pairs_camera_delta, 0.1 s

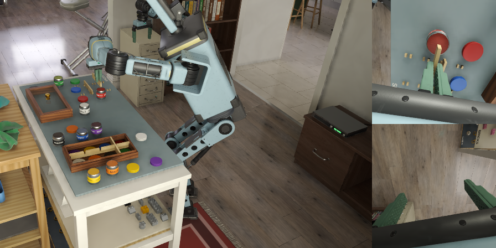R -276 -535 2467, -9 84 54, -71 33 -62, 110. L -471 -240 2115, -9 84 54, -85 21 -48, 5. Base. Camera 1072, 9 -84 -53

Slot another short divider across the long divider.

R: position x=+0 y=+0 z=-1 rotation rx=+0.1 ry=+0.0 rz=+0.0 | L: position x=+11 y=+30 z=-45 rotation rx=-0.5 ry=+0.7 rz=-0.2 grip=-5 | base forward=+0 left=+0 turn_left=+0.0
